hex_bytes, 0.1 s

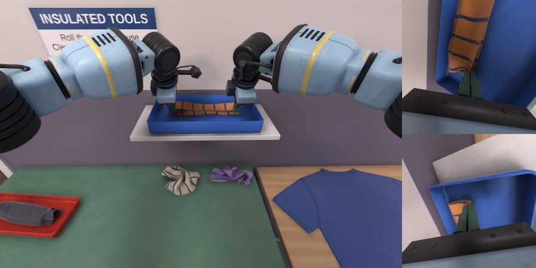R 119 277 537, -1 90 44, 4 44 -90, 2. L -98 277 538, -2 90 44, 5 44 -90, 1. Base. Head 0 36. Camera 634, 0 58 81, 100 0 0

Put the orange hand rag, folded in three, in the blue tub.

800800800800800800FFF800800800800800800FFF800800800800800
